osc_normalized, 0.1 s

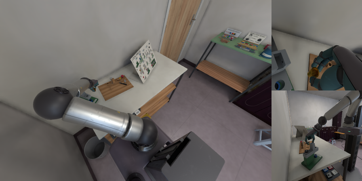R 641 46 116, 0 -1 -100, 89 -46 1, 18, tips 14 31 124, 24 64 125, 6 63 124, -11 43 56, -22 42 51. Base. Camera -1 107 805, 46 -39 -80, -65 -76 0

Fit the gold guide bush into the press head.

[-0.023, 0.076, 0.041, -0.005, -0.006, -0.110, 0.94, 0.000, 0.000, 0.000, 0.000, 0.000, 0.000, 0.000, 0.000, 0.000, 0.000, 0.000, 0.000, 0.000, 0.000, 0.000, 0.000, 0.000, 0.000]
